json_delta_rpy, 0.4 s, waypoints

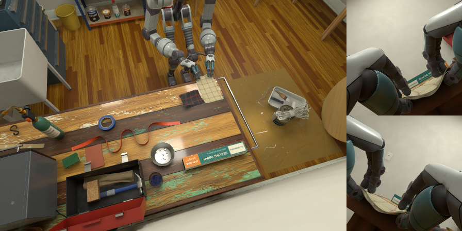R 593 -52 15, 80 22 -56, 54 14 83, 9, tips 22 43 154, 30 73 155, 6 72 155. L 591 50 15, 79 -23 -56, -55 14 -82, 7, tips 22 -43 153, 30 -70 154, 6 -72 154. Base. Camera 1421 -489 1192, -43 13 -90, 28 96 0

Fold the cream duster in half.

{"right": {"position": {"x": 0.1, "y": 0.0, "z": 0.2}, "grip": 0.00, "thumb": {"thumb_x": 0.1, "thumb_y": 8.0, "thumb_z": -0.1}, "index": {"index_x": 0.0, "index_y": -10.0, "index_z": 0.3}, "middle": {"middle_x": 0.0, "middle_y": -9.5, "middle_z": 0.2}}, "left": {"position": {"x": -0.4, "y": 0.4, "z": -0.3}, "grip": 0.00, "thumb": {"thumb_x": 0.0, "thumb_y": -3.9, "thumb_z": 0.0}, "index": {"index_x": 0.0, "index_y": 7.9, "index_z": 0.2}, "middle": {"middle_x": 0.0, "middle_y": 8.4, "middle_z": 0.1}}, "base": {"forward": 0.5, "left": 0.0, "turn_left": 0.0}}
